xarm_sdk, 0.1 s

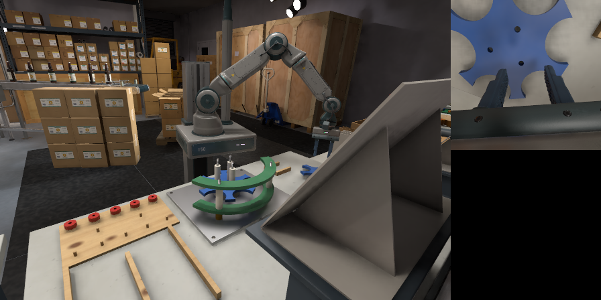R 380 444 88, 8 -9 -99, -72 -69 0, 48. Base. Camera 1098 -338 470, -86 36 -36, 38 93 2
arm.set_servo_cartesian([379.7, 444.2, 88.4, 179.8, -7.1, -46.0])
arm.set_gripper_position(367)
base.move(0.0, 0.0, 0.0)

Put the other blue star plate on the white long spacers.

arm.set_servo_cartesian([362.1, 491.1, 60.3, 180.1, -6.1, -46.1])
base.move(-0.1, 0.1, 0.0)
